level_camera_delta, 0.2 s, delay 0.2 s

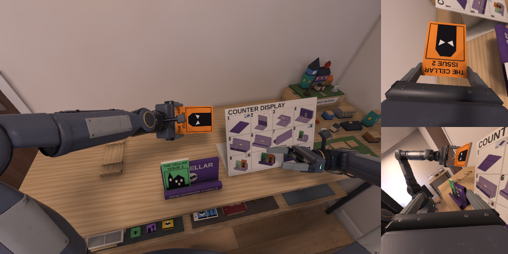R 295 490 355, -100 0 5, 4 48 88, 110. L -42 449 498, 44 58 69, 3 75 -66, 105. Base. Camera 1481, 0 70 72, 100 0 0

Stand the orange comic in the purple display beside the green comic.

R500500500500500500500 L559514445502546547494 B500500500
